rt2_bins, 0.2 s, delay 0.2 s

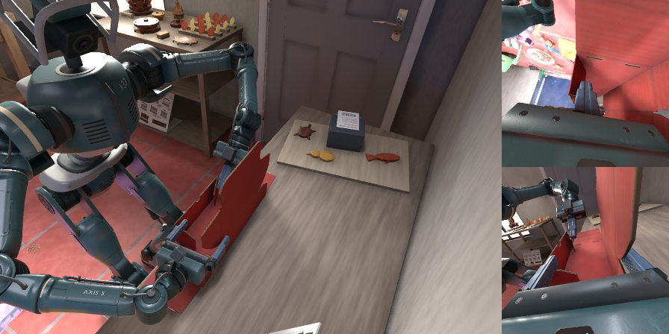R 495 -100 77, -12 99 -8, 99 12 -2, 107. L 427 77 58, -1 -71 -70, 100 -1 0, 0. Base. Camera 843 -484 742, -37 65 -66, 86 51 2

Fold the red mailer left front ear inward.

0 128 128 128 128 128 128 7 129 136 142 128 128 128 255 128 128 128
